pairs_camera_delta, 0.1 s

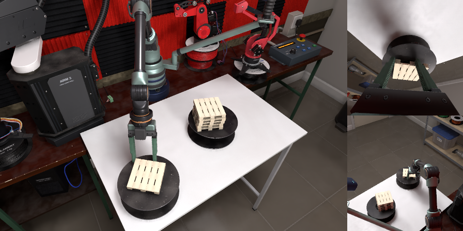R -97 143 795, 0 90 45, 100 2 -5, 57. Camera 758, 0 -71 -70

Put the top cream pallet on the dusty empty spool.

position x=+0 y=+7 z=+6 rotation rx=-1.5 ry=+0.0 rz=+0.0 grip=-6
